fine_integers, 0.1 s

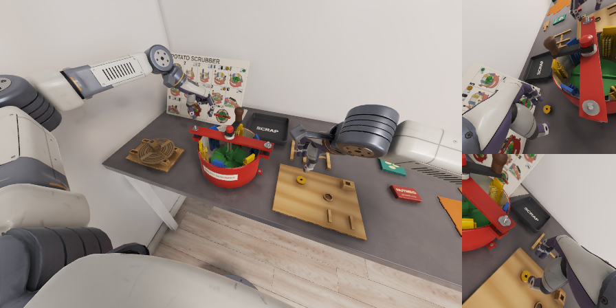R 495 -80 118, 0 0 -100, 97 22 0, 46, tips 15 16 124, 24 77 125, 6 77 125, -10 40 66, -21 39 60. L 591 318 140, -1 0 -100, -63 78 0, 46, tips 15 -16 124, 24 -77 125, 6 -77 125, -10 -41 66, -22 -39 60. Base. Camera 125 27 478, 64 23 -73, 34 -94 0
49509,-7992,11770,19589,24556,-45,4589,1460,1639,12414,2374,7718,12510,608,7738,12540,-952,3986,6555,-2120,3917,5967,59114,31800,13986,10491,-29527,-13,4589,1520,-1627,12412,2392,-7736,12528,583,-7695,12528,-985,-4072,6571,-2155,-3887,5963,0,0,0

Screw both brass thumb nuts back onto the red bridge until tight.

49492,-9937,7573,19047,24971,-30,4553,1471,1628,12415,2371,7730,12509,604,7744,12537,-962,4061,6513,-2072,3931,5913,62826,30533,9661,6967,-30643,-26,4616,1446,-1654,12413,2388,-7700,12525,579,-7670,12522,-987,-4079,6544,-2111,-3902,5917,-3,-6,-2
